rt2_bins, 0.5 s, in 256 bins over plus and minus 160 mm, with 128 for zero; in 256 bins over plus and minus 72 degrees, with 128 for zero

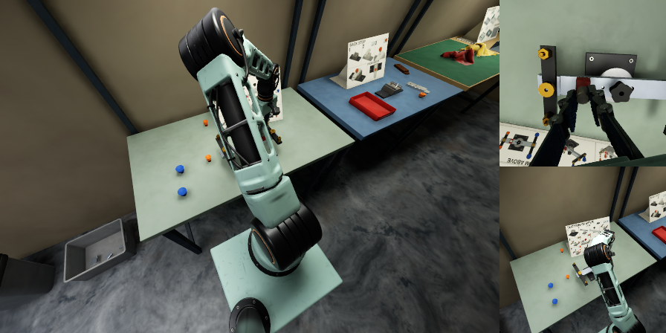R 508 -238 143, 0 0 -100, -31 95 0, 21. Base. Head -27 55. Camera -15 102 719, 51 -26 -82, -46 -89 0

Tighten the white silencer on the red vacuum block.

0 128 128 130 128 128 107 234 128 128 128 128 128
